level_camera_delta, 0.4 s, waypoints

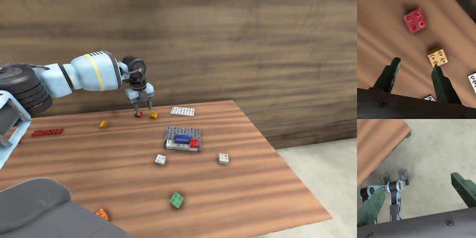R 404 252 -7, 1 100 1, 93 0 -36, 110. L -168 381 487, 0 100 -1, 81 0 58, 53. Base. Head 21 42. Camera 452, 0 67 74, 100 0 0

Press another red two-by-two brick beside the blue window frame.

R500500500 L462510534500443500500 B500500500
